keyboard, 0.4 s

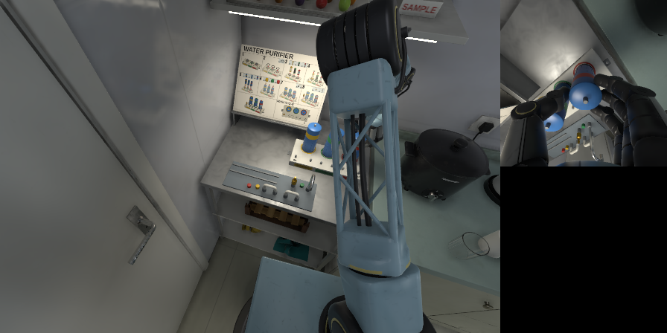R 462 696 661, 0 100 -1, 46 0 -89, 51, tips 0 -35 175, 30 26 176, 0 39 179, -30 24 176. Base. Camera 1674, 0 81 59, 100 0 0

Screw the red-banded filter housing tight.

> a2 e40 x15 thumb 0 -1 1
